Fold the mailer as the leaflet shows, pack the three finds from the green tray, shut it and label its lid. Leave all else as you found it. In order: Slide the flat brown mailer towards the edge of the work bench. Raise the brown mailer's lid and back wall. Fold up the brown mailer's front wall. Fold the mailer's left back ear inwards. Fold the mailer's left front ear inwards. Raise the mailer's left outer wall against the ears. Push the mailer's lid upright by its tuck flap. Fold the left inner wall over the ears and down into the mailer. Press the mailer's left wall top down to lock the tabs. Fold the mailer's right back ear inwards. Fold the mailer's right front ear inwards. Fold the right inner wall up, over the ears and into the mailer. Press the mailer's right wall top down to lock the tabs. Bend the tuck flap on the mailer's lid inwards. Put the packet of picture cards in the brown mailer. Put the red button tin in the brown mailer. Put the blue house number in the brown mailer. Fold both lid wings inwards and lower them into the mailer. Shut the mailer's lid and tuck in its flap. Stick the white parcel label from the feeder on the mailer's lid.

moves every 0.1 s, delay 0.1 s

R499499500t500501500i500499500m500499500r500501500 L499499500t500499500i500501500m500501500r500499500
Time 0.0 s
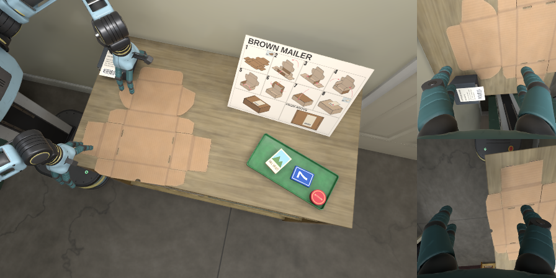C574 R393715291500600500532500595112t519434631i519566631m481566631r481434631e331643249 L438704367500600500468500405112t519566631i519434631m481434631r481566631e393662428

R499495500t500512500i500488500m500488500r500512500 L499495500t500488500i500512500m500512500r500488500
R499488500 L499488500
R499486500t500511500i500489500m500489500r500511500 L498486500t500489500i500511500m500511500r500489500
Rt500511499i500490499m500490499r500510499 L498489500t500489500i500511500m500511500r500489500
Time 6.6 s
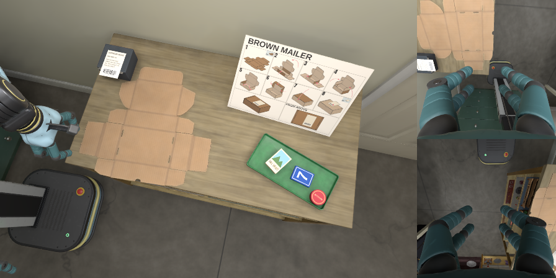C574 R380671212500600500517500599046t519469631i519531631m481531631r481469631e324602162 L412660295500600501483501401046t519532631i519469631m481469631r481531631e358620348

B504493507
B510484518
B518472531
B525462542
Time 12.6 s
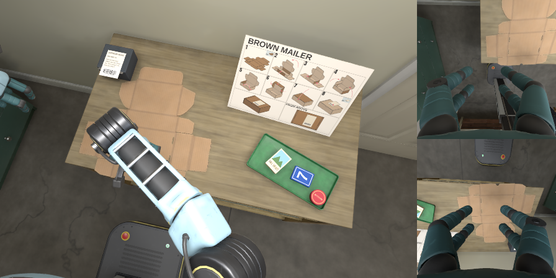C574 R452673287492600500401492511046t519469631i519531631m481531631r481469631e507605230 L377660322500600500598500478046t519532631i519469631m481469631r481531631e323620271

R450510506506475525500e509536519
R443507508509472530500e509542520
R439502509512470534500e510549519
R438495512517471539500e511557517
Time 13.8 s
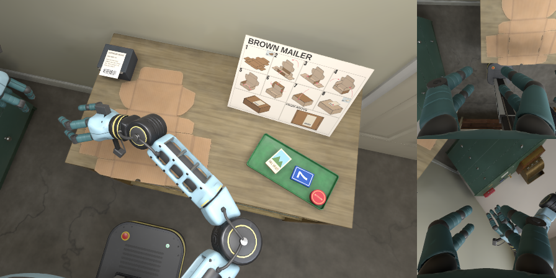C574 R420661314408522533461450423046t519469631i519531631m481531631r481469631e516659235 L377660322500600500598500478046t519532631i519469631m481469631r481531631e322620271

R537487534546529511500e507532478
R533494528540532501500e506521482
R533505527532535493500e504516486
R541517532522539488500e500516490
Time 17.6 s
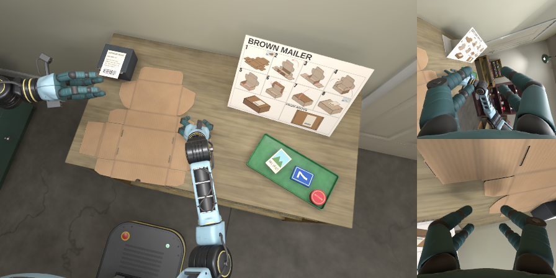C574 R489735331492576564404478514047t519469631i519531631m481531631r481469631e502694219 L427664340595509531515403483047t519532631i519469631m481469631r481531631e318648272

L487577553430442470500e523570495
L483586536423445465500e527574489
L475592519422446461500e527573482
L466599504424447461500e525569475
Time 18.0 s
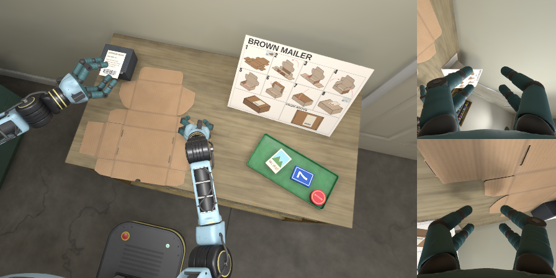C574 R489735331492576564404478514047t519469631i519531631m481531631r481469631e502694219 L422688356567524570471421555047t519532631i519469631m481469631r481531631e325669270

L458601491428448464500e522562471
L453596481434450468500e517552469
L452584474441455473500e513542470
L456569471450462478500e509532474
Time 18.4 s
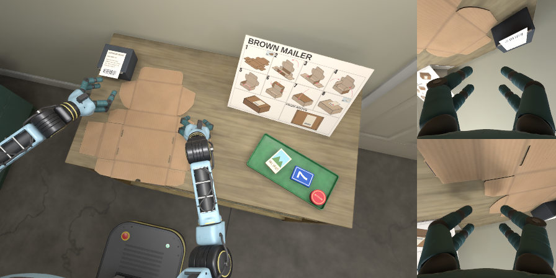C574 R489735331492576564404478514047t519469631i519531631m481531631r481469631e502694219 L408719353543558569420489559047t519532631i519469631m481469631r481531631e330687261

L463553473461470483500e506523479
L473538477471478488500e505515485
L483523484482486493500
L491512491490492497500
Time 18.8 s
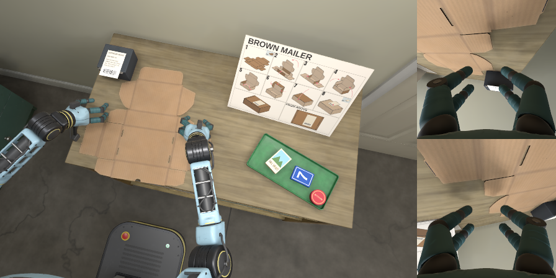C574 R489735331492576564403478514047t519469631i519531631m481531631r481469631e502694219 L398734345536575556408520533047t519532631i519469631m481469631r481531631e330693254

hold
hold
hold
hold
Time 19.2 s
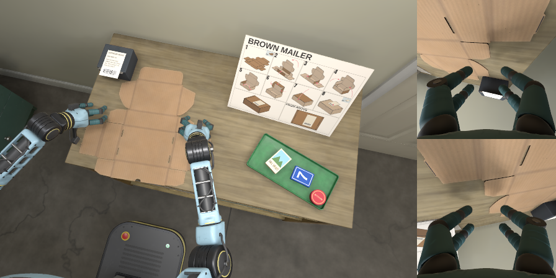C574 R489735331492576564404478514047t519469631i519531631m481531631r481469631e502694219 L397735344535577554407522529047t519532631i519469631m481469631r481531631e331693254

R499516502 L500516502
R500531505501500500500 L500531504
R499535505 L500536504
R500529504 L500529503
R499520501501500500500 L499521501501500500500
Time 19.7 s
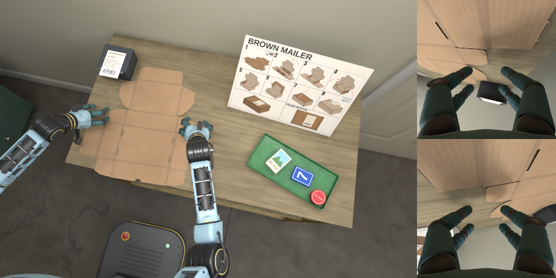C574 R489743333492576565404478514047t519469631i519531631m481531631r481469631e499694221 L397743346535577554407522529047t519532631i519469631m481469631r481531631e334694254

R500515499 L500515499
R499509496 L500509496
R499505493499501500500 L499504493
R498504491 L499503491
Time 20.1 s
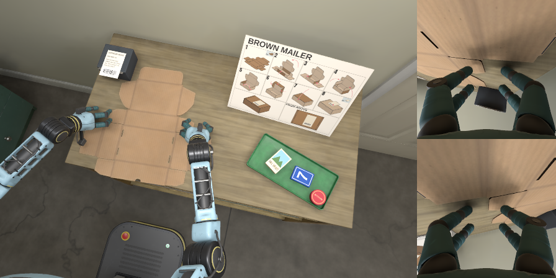C574 R489747333492575565403478514046t518469631i519531631m481531631r481469631e498695221 L397748346535576554407522529046t518531631i519469631m481469631r481531631e335695253

R498503489 L498503489
R497503482498500500500t501499501 L497502484
R496503474 L496502479
R495503468499500501500t502498501 L495502475
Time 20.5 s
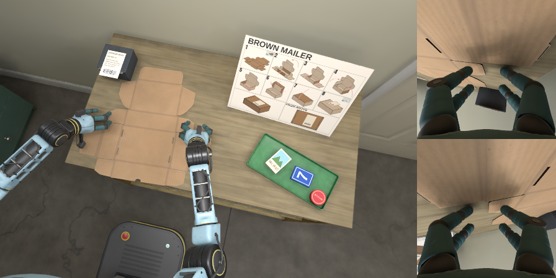C574 R488748329493576564403479515045t518471631i519531631m481531631r481469631e499696217 L397748342535576555407521529045t518530631i519469631m481469631r481531631e332696250

R494503465t502497501 L495502473t502502500
R494503464 L495502472t502502501
R493503464t502496500 L495502472
R493503464t502495500 L495502472
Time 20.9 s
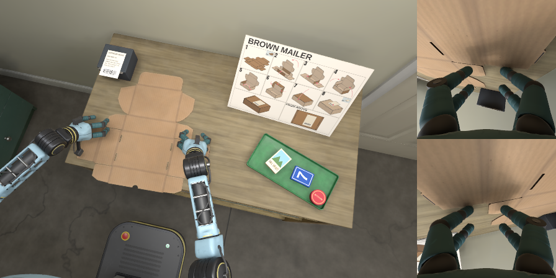C574 R487747320493576564403479514044t518471631i519531631m481531631r481469631e502698210 L395748336535576555407521529045t518530631i519469631m481469631r481531631e328697247

R493503464 L494503472
R493503464 L494503472t502503500
R493504466t501496501 L494503474
R494504475 L496503480
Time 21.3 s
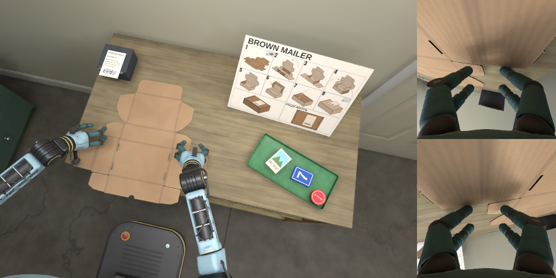C574 R484747309493576565403479514046t519469631i519531631m481531631r481469631e505699198 L393748326535576555407521530045t519530631i519469631m481469631r481531631e322698240

R497502485 L497501488t501504501
R499491495 L499490496
R498481498499499501500t501504500i500494500m500494500r500506500e503499499 L500480502498500499500t501510500i500494500m500494500r500506500
R485479490502494499500t500512500i500488500m500488500r500512500 L502477508496499493500t500514500i500491500m500491500r500509500
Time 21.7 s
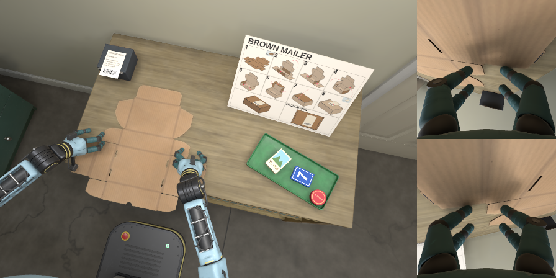C574 R483747304492577564403478514048t519467632i519531631m481531631r481469631e507699195 L392747323535576554407522529047t519532632i519469631m481469631r481531631e320697239

R469485476506487498500i500488500m500488500r500512500 L503482511494497486500t499507499
R456493465508481496500t499513500i500488500m500488500r500512500 L503490513492496480500t499502500
R450498460509478496500t500504499i500496499m500496499r500504499 L503495513491495478500t499498500
R449500459509477496500t500511496i500484494m500484494r500516494 L503496515490495477500
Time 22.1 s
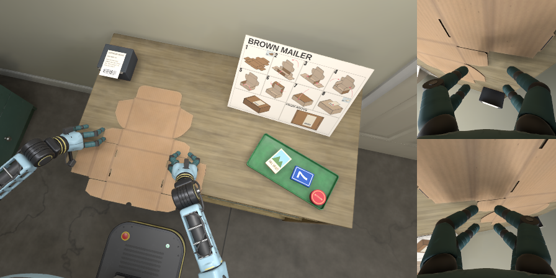C574 R476742299487574566402480503023t519480631i519519631m481519631r481481631e508699190 L394742326542575551409533526064t519542631i519461631m481461631r481539631e319696241

R448501459509477496500t500503499i500496499m500496499r500504499 L504497515490495477500
R448500459510477496500t500511497i500485495m500485495r500515495 L504497515490495476500e509503504
R448500458510477496500t500499502i500503503m500503503r500497503 L504497515490495476500
R448500458510477496500t500504499i500494499m500494499r500506499 L504498514490495477500
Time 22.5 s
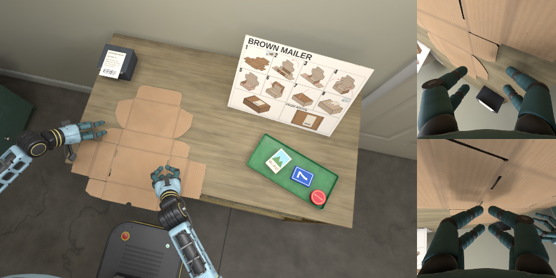C574 R457742285473567569404487474001t519490629i519507628m481508628r481492628e510697180 L395741331559567545421560514064t518540631i519460631m481460631r481540631e321696243

R448500458509477496500t500495502i500507503m500507503r500493503 L504498514490495477500
R448500459509477496500m500505502r500495502 L504498514491494477500
R451500461509478496500 L504498514491494477500
R464500471507484497500 L505498514490494477500
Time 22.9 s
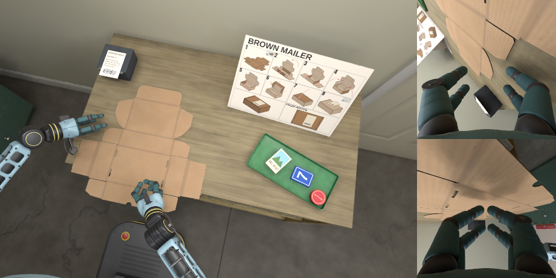C574 R440742272459562567413496451009t519487631i519512630m481512630r481488630e510696176 L397740336573555542439579503064t518540631i519460631m481460631r481540631e327698244

L504497513491495478500
L503498509493497484500
hold
L501499501499499496500
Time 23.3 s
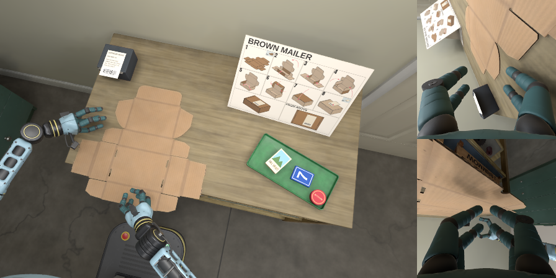C574 R433742267453560565419500442011t519486631i519513630m481513631r481487631e509696175 L398739340581542541457590492064t518540631i519460631m481460631r481540631e332699246

hold
hold
hold
R501510501 L504505502
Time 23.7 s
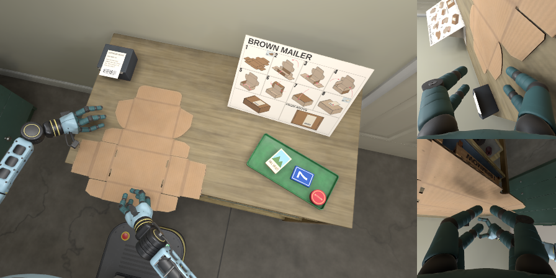C574 R433742267453560565419500441011t519486631i519513630m481513631r481487631e510696175 L399739340582540541459591491064t518540631i519460631m481460631r481540631e333700246

R502519502 L507509504
R502522502 L507509504
R502519501
R501514499
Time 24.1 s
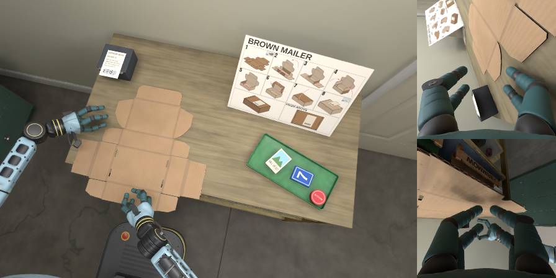C574 R434747267453560565419500441011t519486631i519513631m481513631r481487631e508697175 L400742341582540541460591491064t518540631i519460631m481460631r481540631e336700247

R500511498 L502500500
R500508498 L511500505
R500505499 L522499511
L532499515
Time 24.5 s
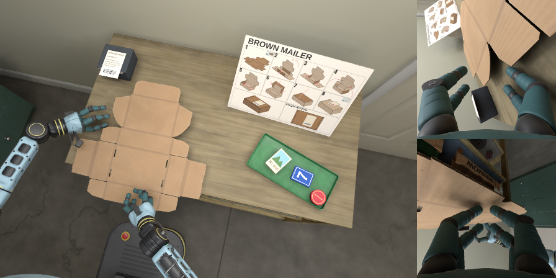C574 R434751267453560565419500441011t519486631i519513631m481513631r481487631e508697175 L402742342582540541460591491064t518540631i519460631m481460631r481540631e338699249

L536499517
L538499517
Rt500500501 L536499516
L527499511
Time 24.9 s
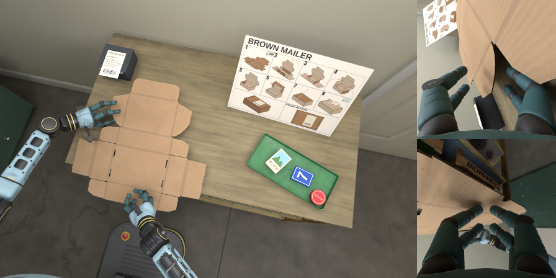C574 R434751267453560565419500442011t519486631i519513631m481513631r481487631e508698176 L412742347582540541460591491064t518540631i519460631m481460631r481540631e346697254

L515499506
hold
Rt500499500
hold
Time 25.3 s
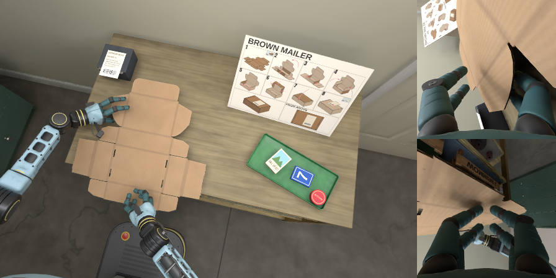C574 R434751267453560565419500442011t518487631i519513631m481513631r481487631e508698175 L418742350582540541459591491064t518540631i519460631m481460631r481540631e352694259

Rt500499500
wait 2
Rt500499500
L499499500
hold
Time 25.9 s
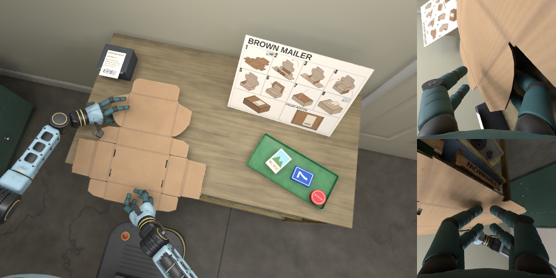C574 R434751267453560565419500442011t518487631i519513631m481513631r481487631e508698175 L418742350582540541459591491064t518540631i519460631m481460631r481540631e352694259

hold
hold
L498493495505504499500t500496500i500504500m500504500r500496500
R500497501t501498501 L497486492510508497500t500494500i500510500m500510500r500490500
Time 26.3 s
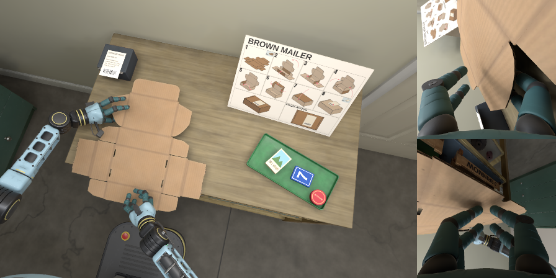C574 R434751267453560565419500442011t518486631i519513631m481513631r481487631e508698175 L418742350582540541459591492063t518540631i519461631m481461631r481539631e352694259

R502485511e503500509 L496481489514511495500t500496500i500503500m500503500r500497500
R505473524e507498520 L496479489515512495500t500493499i500510499m500510499r500490499
R508472541t499500500e508499535 L497484491513511496500t500486498i500521496m500521496r500479496
R511479552t499501499e506499545 L497491493510508497500t500478494i500532490m500532490r500468490
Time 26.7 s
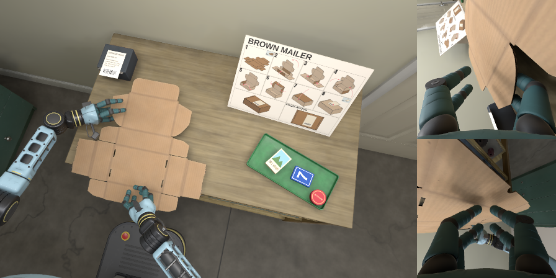C574 R435745273453560565419500442013t519485632i519513631m481513631r481487631e509697180 L417736347588530536464593511041t518530630i519472630m481472630r481528630e350695257

R511491551e502500544 L498496496506505498500t500501501i500496501m500496501r500503501
R509500543 Li500486503
R506508528 Lt500512503
R503514515 Lr500511502
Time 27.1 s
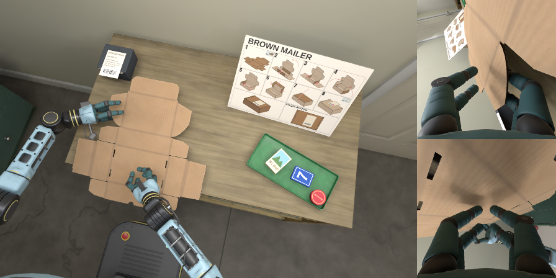C574 R438744288453560565419500441012t518486631i519513631m481513631r481487631e510697192 L417735347590527533466592517041t518530631i519472631m481472631r481528631e350695257

R502517507
R500517503 L499498497501501499500r500504500
R500514501t501499501 L499494494505506498500r500501500
L498488491510512497500r500499500
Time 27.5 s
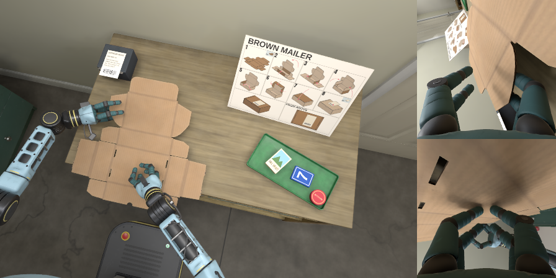C574 R439748290453559565419500442010t517488630i519514630m481513631r481487631e508698194 L417734346591526532467592519048t518534631i519469631m481469631r481534631e350695257

Rt502497502m500499500r500501500 L497484488515517497500t500497500r500498500
Rt501501500i500495499m500494498r500506498 L497482486517519497500
Rt501503499i500492498m500491497r500509497 L497482484517520497500t500496500
Rm500493497r500507497 L496481483517520497500t500495499
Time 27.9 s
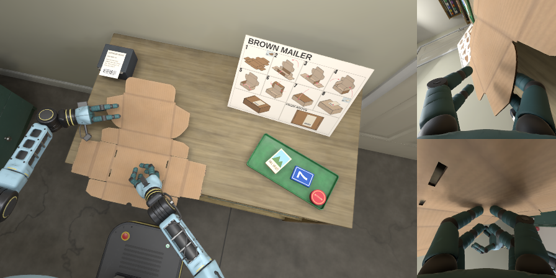C574 R439748290453559565419500442010t518488630i519513630m481511630r481489630e508698194 L416730342596519521474589537049t518534631i519469631m481469631r481532631e351693260

Ri500494499m500497499r500503499 L496482482517520498500
Rt501501500i500495499m500501500r500499500 L496483481517520499500t500496499i500498500m500499500r500501500
Ri500497499 L496484479517521501500
Ri500497500m500502501r500498501 L496485478516521503500
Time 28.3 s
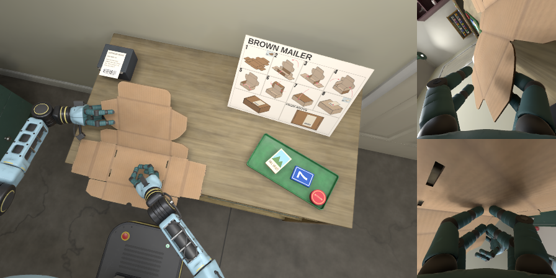C574 R439748290453560565419500441008t518488630i519512630m481508629r481492629e508698194 L415724335599515500488579560048t518532631i519468631m481468631r481532631e350689264

Rt501500501i500498500 L496486476516520505500m500499500
Rt501500500i500497500 L496486474516520506500t501501500i500496500m500496500r500504500
L497488471517518509500t501502500
Rt501500500i500498500m500501500r500499500 L497489469517517511500t500504500i500494500m500494500r500505500e476508488
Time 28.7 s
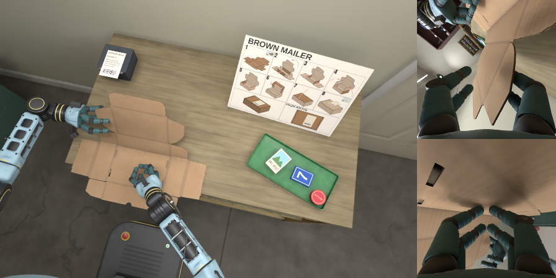C574 R439748290453560565419499441008t518488630i519512630m481509630r481491630e508698194 L414720328596521485497568573052t519534631i519466631m481467631r481534631e348689264

R501507500m500502500r500498500 L497491466517514513500t500505500i500495500m500494500r500505500
Rm500501500r500499500 L497492462517512514500i500496500
Ri500498500m500499500r500501500 L497496458518507512500t500502500
Rt500502500i500496499m500497499r500503499 L496499455519503508500t500504500i500495500m500495500r500505500
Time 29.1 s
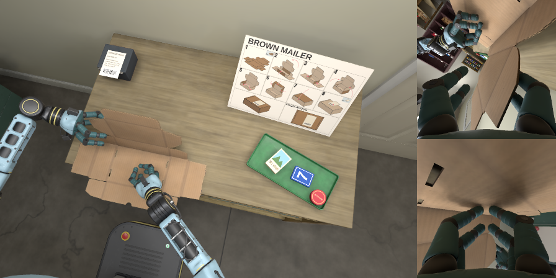C574 R439748290453560565419499441008t518488630i519512629m481510630r481490630e508698195 L413718317589539477499552585064t519542631i519461631m481461631r481539631e340692259

Ri500495499 L495503453519500504500
L495507453519499502500t500506500i500493500m500493500r500507500
Rt501500500i500497500m500501500r500499500 L495511454519498500500t500505500i500494500
Ri500498501m500502501r500498501 L495516455519497500500
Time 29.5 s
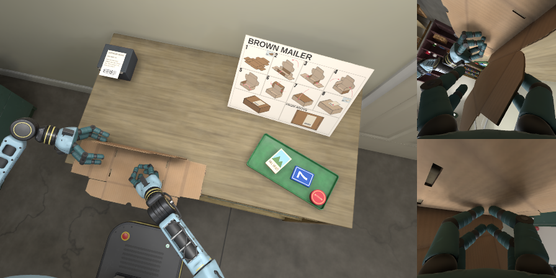C574 R438748290453560565419499441006t518489630i519511629m481508629r481492629e508698195 L411719303586548486497533595076t518548631i519456631m481455631r481544632e328697246

Rt501499501i500499501m500503501r500497501 L495520457519497499500
Ri500500501 L496521461519497499500
Rt501498501m500502501r500498501 L497516472514498499500t501497500
Ri500501501m500502501r500498501 L499508487506499499500t500499500i500504500m500503500r500497500
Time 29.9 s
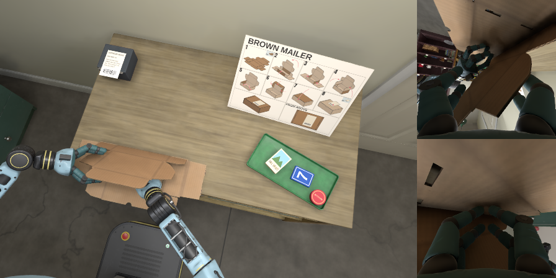C574 R438748290453560565419500441006t518489630i519511629m481510630r481490630e508698195 L409726289587549501493510599083t519552631i519453631m481453631r481547632e317700227

L502495509495501500500t500492501i500511500m500511500r500490500
L504484529485503500500t500484501i500523499m500523499r500478499
Rm500501500r500499500 L506478545478504501500t500476499i500533495m500533495r500468495
Ri500502501r500499500 L507477553475504500500t500479498i500529494m500529494r500471494
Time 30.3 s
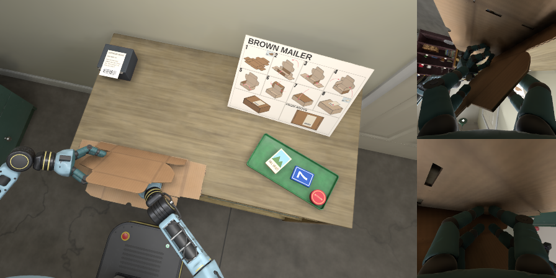C574 R438748290453559565419500441006t518489630i519511629m481512631r481488631e508698195 L410723295587549494495520598050t519538631i519472630m481472631r481528631e321700234

Rm500501500 L508481557475504500500t500498499i500491500m500491500r500508500
L508487558475503498500t500497500i500486503m500486502r500513502
L507493554476500494500m500483503
L506499549478496490500t500497501m500495501
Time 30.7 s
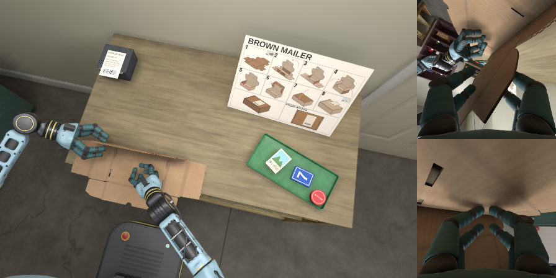C574 R438748290453560565419500441007t518489630i519512629m481512631r481488631e508698195 L412718312587543478500546589046t518532631i519470631m481468631r481529631e334694254

L504504541480492487500m500501500
Ri500500501 L503507536482489486500t500498500
L503510531483486487500
Rm500499500 L503512529484484489500
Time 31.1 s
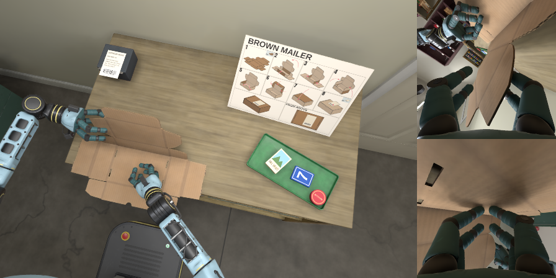C574 R438748290453560565419499441007t518489630i519512629m481513631r481488631e508698195 L413719325594525479500564577045t518530631i519469631m481468631r481531631e346689264

L503513527484482492500t500501500
L504513525484481495500
L504513523483480497500
L504513521484481498500
